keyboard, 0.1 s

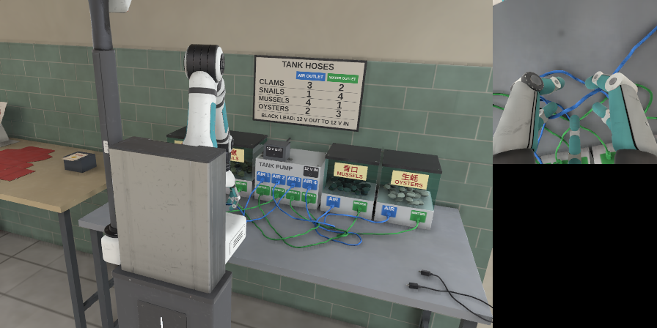R -80 662 1360, 0 100 1, 4 -1 100, 62, tips 0 -39 147, 37 -12 147, 23 32 147, -23 32 146, -37 -12 147. Base. Camera 751, 1 34 94, 100 -2 0

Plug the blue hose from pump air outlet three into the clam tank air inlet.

> r3 x1
